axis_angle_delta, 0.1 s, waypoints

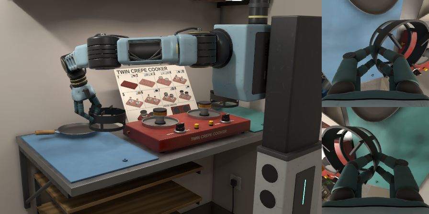R 502 -430 126, 1 29 -96, -2 -96 -29, 0, tips 18 -5 131, 19 7 130, -19 7 130, -19 -6 131. L 507 381 123, 0 -29 -96, 0 -96 29, 0, tips 18 5 130, 19 -7 130, -19 -7 129, -19 6 130. Base. Camera -664 938 464, 77 -59 -23, -60 -80 1

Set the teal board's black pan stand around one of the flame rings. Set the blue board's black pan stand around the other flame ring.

right position: -2.2 6.3 5.9; rotation: 0.57 0.70 -0.43 0.7; gripper: 0.1; thumb: 0.1 3.3 -2.6; index: 0.0 -4.3 -4.1; middle: 0.0 -4.4 -4.2; ring: 0.0 4.4 -4.6
left position: -1.6 -6.6 6.1; rotation: -0.86 -0.26 -0.44 0.3; gripper: 0.0; thumb: 0.1 -3.3 -2.6; index: 0.0 4.3 -4.2; middle: 0.0 4.2 -3.9; ring: 0.0 -4.3 -4.3
base: 0.0 0.0 0.0
